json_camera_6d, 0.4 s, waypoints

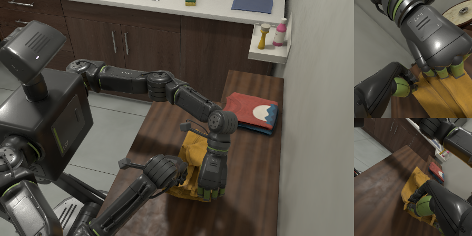R -29 195 967, 0 72 69, 26 -67 70, 1, tips 14 37 125, 21 52 126, 4 53 126, -13 48 122, -28 49 109. L 82 219 941, -1 72 70, 26 -67 69, 0, tips 15 -41 124, 21 -56 126, 4 -54 126, -12 -48 122, -27 -50 110. Base. Camera 933, 1 -72 -70
{"right": {"position": [-0.029, 0.195, 0.967], "rotation": [-0.967, -0.180, 0.182, 0.256, -0.669, 0.698], "gripper": 0.001, "thumb": [0.014, 0.037, 0.125], "index": [0.021, 0.052, 0.126], "middle": [0.004, 0.053, 0.126], "ring": [-0.013, 0.048, 0.122], "little": [-0.028, 0.049, 0.109]}, "left": {"position": [0.082, 0.219, 0.941], "rotation": [-0.965, -0.190, 0.182, 0.263, -0.673, 0.692], "gripper": 0.000, "thumb": [0.015, -0.041, 0.124], "index": [0.021, -0.056, 0.126], "middle": [0.004, -0.054, 0.126], "ring": [-0.012, -0.048, 0.122], "little": [-0.027, -0.050, 0.110]}, "base": [0.000, 0.000, 0.000]}

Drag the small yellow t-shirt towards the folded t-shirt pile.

{"right": {"position": [0.007, 0.075, 1.012], "rotation": [-0.967, -0.179, 0.182, 0.256, -0.669, 0.698], "gripper": 0.000, "thumb": [0.019, 0.069, 0.110], "index": [0.019, 0.035, 0.119], "middle": [0.005, 0.044, 0.121], "ring": [-0.013, 0.048, 0.122], "little": [-0.028, 0.049, 0.109]}, "left": {"position": [0.118, 0.096, 0.989], "rotation": [-0.965, -0.192, 0.181, 0.264, -0.674, 0.690], "gripper": 0.000, "thumb": [0.019, -0.069, 0.111], "index": [0.020, -0.041, 0.119], "middle": [0.005, -0.044, 0.121], "ring": [-0.012, -0.047, 0.122], "little": [-0.027, -0.050, 0.110]}, "base": [0.000, 0.000, 0.000]}
